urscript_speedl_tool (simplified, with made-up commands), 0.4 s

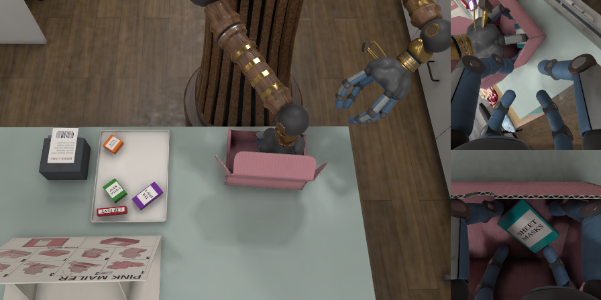R 199 1179 471, 0 100 0, 66 0 -75, 101, tips 0 -60 179, 60 0 179, 0 60 179, -59 0 179. L 392 1006 562, -59 71 -38, 5 50 87, 60, tips 0 40 179, 40 0 179, 0 -40 179, -40 0 179. Base. Camera 2040, 3 92 40, 100 -4 0

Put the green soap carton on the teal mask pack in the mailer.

right: speedl(in_tool([0.008, -0.026, -0.174, -0.07, -0.06, -0.02]), a=5)
right: rq_move(125)
right: set_thumb([0.000, 0.000, 0.000])
right: set_index([-0.003, -0.002, 0.000])
right: set_middle([0.000, 0.000, 0.000])
right: set_ring([0.000, 0.000, 0.000])
left: speedl(in_tool([0.000, 0.000, 0.000, 0.00, 0.00, 0.00]), a=5)
left: rq_move(177)
left: set_thumb([0.000, 0.000, 0.000])
left: set_index([0.000, 0.000, 0.000])
left: set_middle([0.000, 0.000, 0.000])
left: set_ring([0.000, 0.000, 0.000])
set_base([0.000, 0.000, 0.000])
